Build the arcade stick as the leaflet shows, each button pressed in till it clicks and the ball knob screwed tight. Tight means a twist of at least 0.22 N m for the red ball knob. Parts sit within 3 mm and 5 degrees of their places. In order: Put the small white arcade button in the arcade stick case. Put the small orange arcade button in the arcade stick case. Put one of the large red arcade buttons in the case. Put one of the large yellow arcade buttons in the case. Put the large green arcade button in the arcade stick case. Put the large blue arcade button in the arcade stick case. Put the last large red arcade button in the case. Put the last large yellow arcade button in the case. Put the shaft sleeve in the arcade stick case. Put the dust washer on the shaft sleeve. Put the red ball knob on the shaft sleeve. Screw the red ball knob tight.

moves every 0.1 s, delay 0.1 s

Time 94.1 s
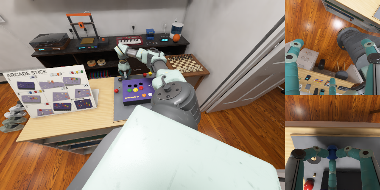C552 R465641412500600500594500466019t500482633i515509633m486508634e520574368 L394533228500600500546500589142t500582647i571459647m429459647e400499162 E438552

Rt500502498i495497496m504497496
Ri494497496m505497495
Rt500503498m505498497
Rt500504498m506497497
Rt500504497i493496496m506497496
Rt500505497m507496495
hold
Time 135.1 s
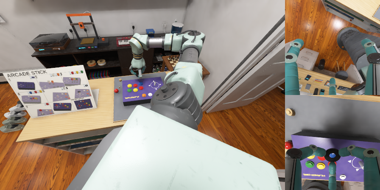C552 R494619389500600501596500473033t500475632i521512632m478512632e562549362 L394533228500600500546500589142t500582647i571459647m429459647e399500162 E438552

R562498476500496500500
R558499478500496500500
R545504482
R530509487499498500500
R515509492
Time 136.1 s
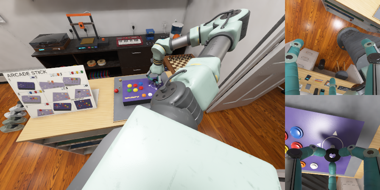C552 R525622378500600499598500480033t500475632i521512633m479512632e580530348 L393533228500600500546500589142t500582647i571459647m429459647e399500163 E438552

R500500498
R500504498
R501508498
R501509499
R501508499
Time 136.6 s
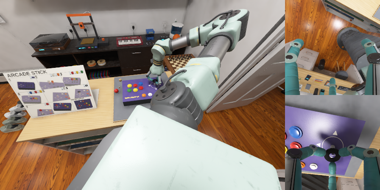C552 R526624378500600499598500480033t500475632i521512633m479512632e580531348 L393533228500600500546500589142t500582647i571459647m429459647e399500163 E438552

R500506499
R500505498
R500504498
hold
hold
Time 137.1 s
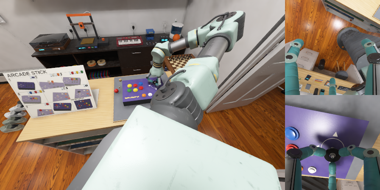C552 R526627378500600499598500480033t500475632i521512633m479512632e579532349 L393533228500600500546500589142t500582647i571459647m429459647e399500163 E438552

R501499499
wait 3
R500502499
R500507499
R500511498
R501511498
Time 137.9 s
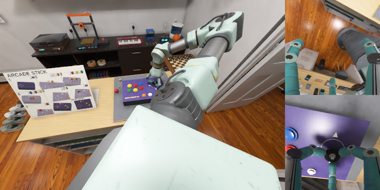C552 R525629378500600500598500480033t500475632i521512633m479512632e579533350 L393533228500600500546500589142t500582647i571459647m429459647e399500163 E438552

R500509499
R500507499i498498499
hold
R501501499501500500500t500502499
Rm502499499
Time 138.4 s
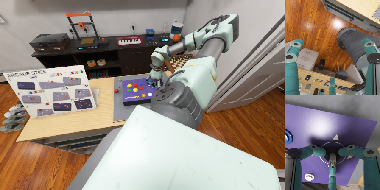C552 R525633378500600499598500480033t500475633i522512633m479512632e577534351 L393533228500600500546500589142t500582647i571459647m429459647e399500163 E438552

Ri497499498
hold
hold
Rt500501500i499499500m501499500
Rt500499500i500500501m501500500
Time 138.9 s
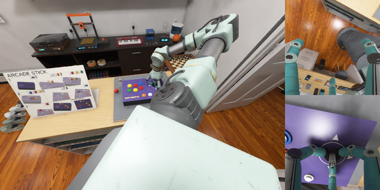C552 R526633378500600500598500480033t500475632i522512632m479512632e577534351 L393533228500600500546500589142t500582647i571459647m429459647e399500163 E438552

Rt500498500i502501500m499501500
Rt500497500i503502500m497502500
Rt500495500i505503500m495503500
hold
hold
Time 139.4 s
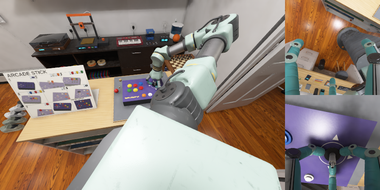C552 R526633378500600500598500480040t500471633i525513633m476514632e577534351 L393533228500600500546500589142t500582647i571459647m429459647e399500163 E438552

Ri501501500
R500491498m499500501e503501498
R500479498
R493467498501499500500
R481461497
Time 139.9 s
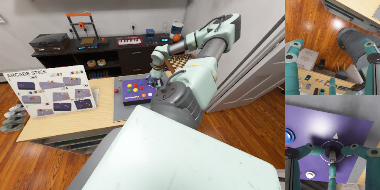C552 R525630378500600500598500480046t500469633i527515633m473515633e579534350 L393533228500600500546500589142t500582647i571459647m429459647e399500162 E438552

R463467496500497500500
R447479495500496500500
R436491495500495500500
R432497495500495500500
R430498494500495500500
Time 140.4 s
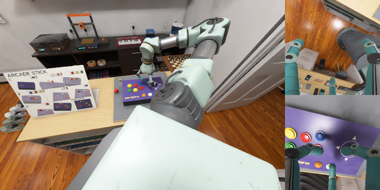C552 R507620377500600501599500485046t500469633i527515633m473515633e573537355 L393533228500600500546500589142t500582647i571459647m429459647e399500163 E438552

R430498493500495500500
R430498493500495500500
R430498493500495500500
R430499493500495500500e431542515
R430499493500495500500e428530511
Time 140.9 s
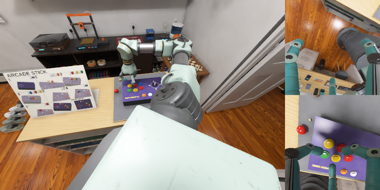C552 R477620375500600500600500492046t500469633i527515633m473515633e550559367 L394533228500600500546500589142t500582647i571459647m429459647e399500162 E438552

R433504494501495500500e431524506
R439514495501496500500
R454524495501497500500
R472529496
R488525497
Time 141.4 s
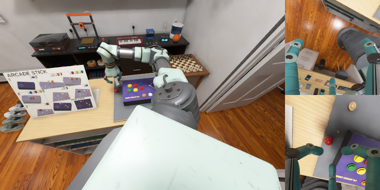C552 R452625373501600500600499498046t500469633i527515633m473515633e524570369 L394533228500600500546500589142t500582647i571459647m429459647e400500162 E438552

hold
hold
hold
hold
hold
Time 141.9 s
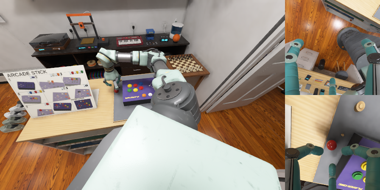C552 R450631373501600501600499498046t500469633i527515633m473515633e520574368 L394533228500600500546500589142t500582647i571459647m429459647e400500162 E438552

R500511498500499501500
R500523497
R500533497
R500534498
R500530499
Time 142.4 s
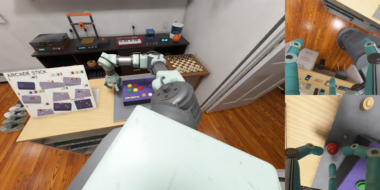C552 R450639372500600500600500499046t500469633i527515633m473515633e521577367 L394533228500600500546500589142t500582647i571459647m429459647e400500162 E438552

R500523499
R501513499
R501506498
hold
Rt500503500i496498500m504498500
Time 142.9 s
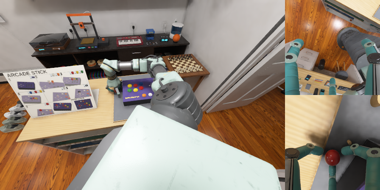C552 R450647372500600500600500499046t500469633i527515633m473515633e520581366 L394533228500600500546500589142t500582647i571459647m429459647e400500162 E438552

R500498499t500509500i495498500m505497500
Ri495498500m505497500
Rt500505500i495497500m505497500
Rt500501499i496498498m504498498
Rt500507495i488493492m512493492
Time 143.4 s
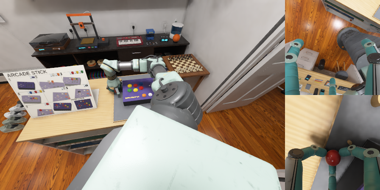C552 R450647372500600500600500499032t500477633i521512633m479512633e520581366 L394533228500600500546500589142t500582647i571459647m429459647e400500162 E438552

Rt500513492i482489486m519489486
Rt500510494i486492490m515492490
Rt500508496i487493493m513493493
Ri489494494m512494494
Rt500507496m511495494
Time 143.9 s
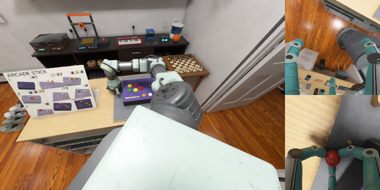C552 R450647372500600500600500499028t500478631i520511631m481510631e520581366 L394533228500600500546500589142t500582647i571459647m429459647e400500162 E438552

Rt500506497i491494495m510495495
Rt500505497i492495495m508496495
Rt500504498i493496496m507496496
hold
R501493499t500504498i494496497m506497497
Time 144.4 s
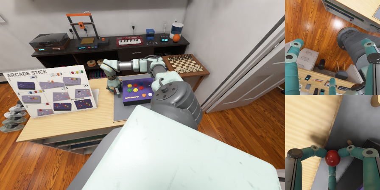C552 R450647372500600500600500499029t500478631i520511631m480511631e520581366 L394533228500600500546500589142t500582647i571459647m429459647e400500162 E438552

R501483499
R500468499
R500454499
R502443499499499500500
R506436499499497500500
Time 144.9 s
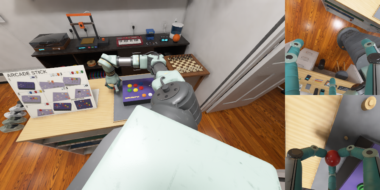C552 R450636372500600501600500499029t500478631i520511632m480511632e521577367 L394533228500600500546500589142t500582647i571459647m429459647e400500162 E438552

R513442499500492500500
R523458500500486500500
R531477501500481499500i493496496m507496496
R535489501500478499500i494497497m506497497
R536496502500477500500
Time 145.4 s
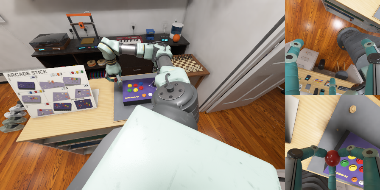C552 R456618373499600500599500513029t500478631i520511632m480511632e527566370 L394533228500600500546500589142t500582647i571459647m429459647e400500162 E438552

R536498501500476500500
R537499501499476500500
R537498501499476500500
R537498502500477500500i493496496m507496496
R536498502500477500500t500505497i492495495m508495495
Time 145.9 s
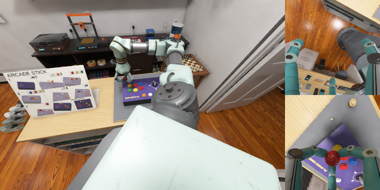C552 R473618374499600500587501549029t500478631i520511632m480511632e542560369 L394533228500600500546500589142t500582647i571459647m429459647e400500162 E438552

R536498501500477500500t500506497i491494495m509495495
R536498501500477500500i492495496m508496496
R536499501500477500500i491494495m510495495
R536498502500477500500t500504498i494496497m506497497
R537498501500476499500
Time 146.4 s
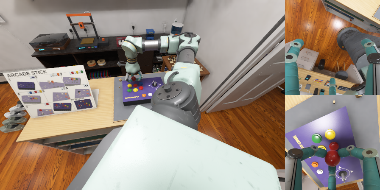C552 R488618375499600500566501575028t500478631i520511632m480510631e556553365 L394533228500600500546500589142t500582647i571459647m429459647e399500162 E438552

R537498501500476500500i493496496m507496497
R537499501500477500500t500506497i492495495m508496496
R536499502500477500500t500505498i494496496m507496497
R536498502500477500500t500506497i492495495m508496495
R536498501500477500500t500504498i494496497m506497497
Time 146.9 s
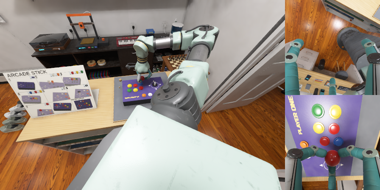C552 R503618376500600499536501593029t500477631i520511632m480510632e568544359 L393533228500600500546500589142t500582647i571459647m429459647e399500162 E438552

R537498501500477500500t500505497i493495496m507496496
R537498501500476500500t500506497i492495495m508495495
R536498502500477500500t500505497i493495496m507496496
R535498501500477500500t500506497i492495495m508495495
R530501501501481500500t500507496i491494494m510495494
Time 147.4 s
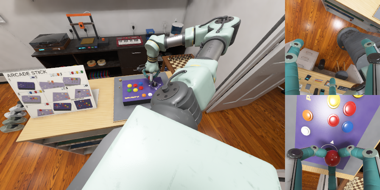C552 R518618377500600499503501600029t500477631i520511632m480510631e578535351 L393533228500600500546500589142t500582647i571459647m429459647e399500163 E438552

R523506500501485500500t500504498i494496497m506497497
R515507500500491499500
R507505499500495499500t500505498
R503501499i494495496
hold
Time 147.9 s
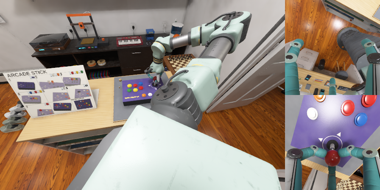C552 R525620378500600499486501599029t500477631i520511632m480510631e581531347 L393533228500600500546500589142t500582647i571459647m429459647e399500163 E438552

hold
R501501498
R501503498
R500506498
R500506499
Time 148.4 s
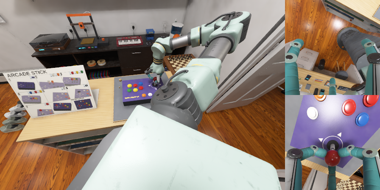C552 R525621378501600499485501599029t500477631i520510632m480510631e581532347 L393533228500600500546500589142t500582647i571459647m429459647e399500163 E438552

R500507499
R501506499
R501505499
R500503499
R500502498
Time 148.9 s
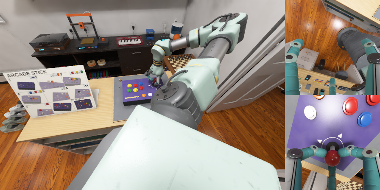C552 R525624378500600499485501599029t500477631i520510632m480510631e581533348 L393533228500600500546500589142t500582647i571459647m429459647e399500163 E438552

R500500498
Rt500506497i493496497m508495496
Rt500507496i492495495m509494494
Rt500508496i490494495m511493494
hold
Rt500511494i487491491m515491490
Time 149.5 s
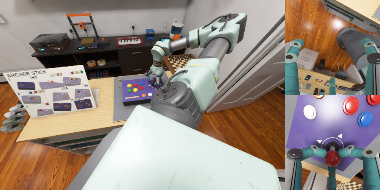C552 R525625378500600500485501599028t500478631i519510631m480510632e580533348 L393533228500600500546500589142t500582647i571459647m429459647e399500163 E438552

R500499498500501500500i486491491
R500499498500503500500
Ri487491492
R500499498500508500500
R500499498500515500500e500505501
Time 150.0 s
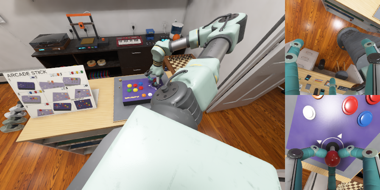C552 R525625378500600499487501599028t500478631i519510630m480510631e580533348 L393533228500600500546500589142t500582647i571459647m429459647e399500163 E438552

R500499498500529500500
R500499498500545500500
R500499498501559500500e502508500
R500499498501566499500t500510494i488492493
R500499498500569499500
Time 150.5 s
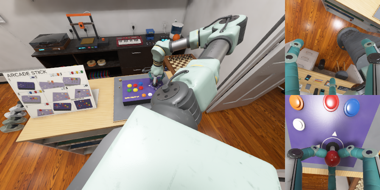C552 R525625378500600500532500595028t500478631i519510630m480510631e581534348 L393533228500600500546500589142t500582647i571459647m429459647e399500163 E438552

R500499498500569500500e501509501
R500499498500569500500
R500499498500569500500
R500499498500570500500e502510500
R500499498500570500500
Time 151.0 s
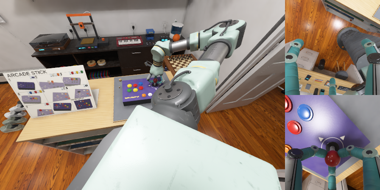C552 R525625378500600500597500525028t500478631i519510631m480510631e582537348 L393533228500600500546500589142t500582647i571459647m429459647e399500163 E438552

R500499498500570500500
R500499498500569499500
R500499498500569499500e499508502
R500499499500569500500
R500499499501570500500
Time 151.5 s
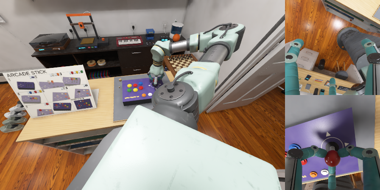C552 R525624378501600499573499432028t500478631i520510631m481510631e583540348 L393533228500600500546500589142t500582647i571459647m429459647e399500163 E438552

R500499499501570500500e500510501
R500499499500569500500
R500500499500569500500
R500500499500569500500e501509500
R500499498501569500500
